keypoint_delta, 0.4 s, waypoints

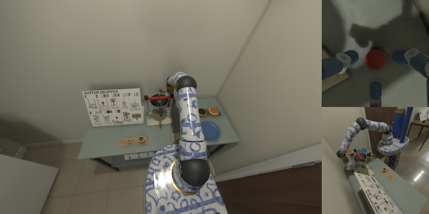R 75 758 654, -1 100 0, 84 1 54, 52, tips 0 -34 146, 29 17 147, -29 17 146. Base. Camera 805, 0 78 63, 100 0 0

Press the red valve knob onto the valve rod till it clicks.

R499518500496500499504500504t500500500i501500500m501500501
